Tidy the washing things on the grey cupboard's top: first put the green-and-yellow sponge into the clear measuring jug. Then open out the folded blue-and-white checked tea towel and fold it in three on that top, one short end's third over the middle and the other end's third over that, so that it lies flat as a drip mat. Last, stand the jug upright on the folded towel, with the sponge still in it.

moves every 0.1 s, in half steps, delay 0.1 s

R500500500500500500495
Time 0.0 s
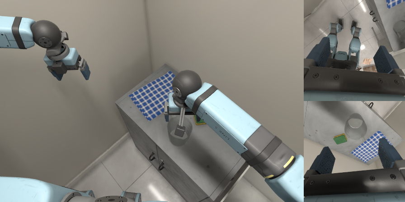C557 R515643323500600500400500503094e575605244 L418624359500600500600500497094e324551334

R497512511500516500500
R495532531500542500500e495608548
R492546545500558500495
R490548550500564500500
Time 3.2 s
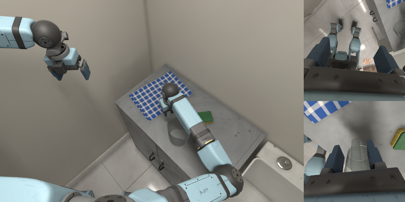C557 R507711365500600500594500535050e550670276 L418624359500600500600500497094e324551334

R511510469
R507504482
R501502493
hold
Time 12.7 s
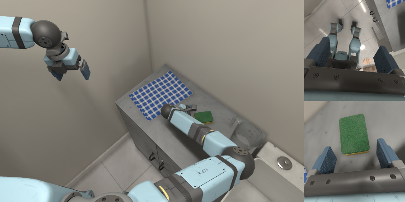C557 R543725365582557510511501401077e556653286 L418624359500600500600500497094e324551334

R530526504e501486510
R518516501e500490508
hold
hold
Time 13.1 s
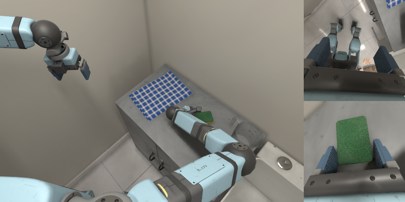C557 R548730365581557510512501401074e556650288 L418624359500600500600500497094e324551334

R500500500500500500464
hold
hold
hold
hold
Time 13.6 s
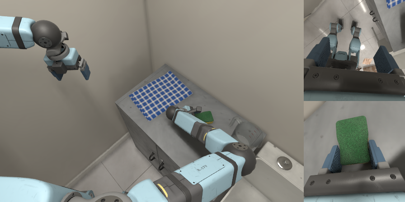C557 R548729365581557510512501401046e556650288 L418624359500600500600500497094e324551334

hold
hold
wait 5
R504456496497500503500
R508410494494498506500
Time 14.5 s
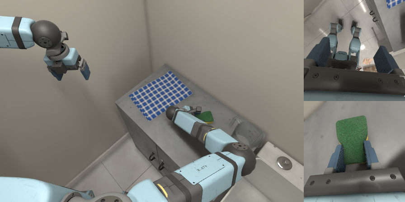C557 R548729365581557510512501401040e556650288 L418624359500600500600500497094e324551334

R510392493487494516500
R507394490476490527500
R506394491472488534500
R507398490473486536500
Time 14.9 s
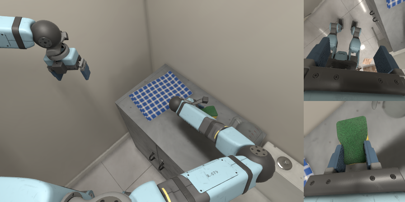C557 R550708363574567507517492402040e564639281 L417624359500600500600500497094e324551334

R513408487475484534500
R520418480476484536500
R531434472478484537500
R542450463479482535500
